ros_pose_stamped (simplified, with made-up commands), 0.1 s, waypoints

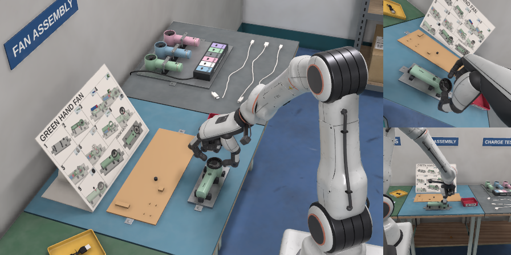R 430 -326 853, 1 1 -100, 99 -12 1, 30, tips 23 30 156, 23 101 157, 9 62 94, -14 59 84, -31 57 76. Base. Camera 152 858 2018, 22 -73 -64, -96 -26 -2
pose: {position: {x: 0.4300, y: -0.3261, z: 0.8527}, orientation: {x: -0.749, y: -0.663, z: -0.008, w: 0.003}}
gripper: {position: 0.0300}
thumb: {thumb_x: 0.0234, thumb_y: 0.0304, thumb_z: 0.1556}
index: {index_x: 0.0234, index_y: 0.1013, index_z: 0.1569}
middle: {middle_x: 0.0090, middle_y: 0.0622, middle_z: 0.0943}
ring: {ring_x: -0.0138, ring_y: 0.0586, ring_z: 0.0837}
little: {little_x: -0.0307, little_y: 0.0572, little_z: 0.0756}
base: {forward: 0.0000, left: 0.0000, turn_left: 0.000}

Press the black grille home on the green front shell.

pose: {position: {x: 0.4300, y: -0.3258, z: 0.8531}, orientation: {x: -0.749, y: -0.663, z: -0.008, w: 0.003}}
gripper: {position: 0.0298}
thumb: {thumb_x: 0.0228, thumb_y: 0.0316, thumb_z: 0.1557}
index: {index_x: 0.0232, index_y: 0.1020, index_z: 0.1568}
middle: {middle_x: 0.0091, middle_y: 0.0622, middle_z: 0.1033}
ring: {ring_x: -0.0138, ring_y: 0.0576, ring_z: 0.0917}
little: {little_x: -0.0300, little_y: 0.0557, little_z: 0.0813}
base: {forward: 0.0002, left: -0.0002, turn_left: 0.000}
